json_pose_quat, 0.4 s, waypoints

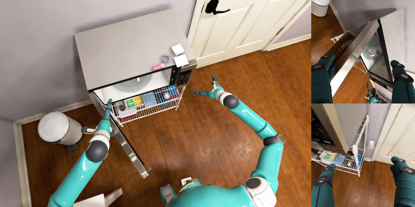R 654 -298 70, 74 15 -66, 27 -96 7, 126, tips 0 -75 146, 12 74 147, -12 74 147. L 563 259 331, 65 -16 -74, 64 -42 65, 126, tips 0 75 146, 12 -74 147, -12 -74 147. Camera 308 122 1198, 28 -9 -96, -31 -95 0
{"right": {"position": [0.654, -0.298, 0.070], "rotation": [0.023, -0.900, -0.137, -0.413], "gripper": 0.126, "thumb": [0.000, -0.075, 0.146], "index": [0.012, 0.074, 0.147], "middle": [-0.012, 0.074, 0.147]}, "left": {"position": [0.563, 0.259, 0.331], "rotation": [0.252, 0.801, 0.478, 0.258], "gripper": 0.126, "thumb": [0.000, 0.075, 0.146], "index": [0.012, -0.074, 0.147], "middle": [-0.012, -0.074, 0.147]}}

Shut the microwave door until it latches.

{"right": {"position": [0.654, -0.298, 0.071]}, "left": {"position": [0.586, 0.208, 0.334], "rotation": [0.275, 0.771, 0.519, 0.246]}}
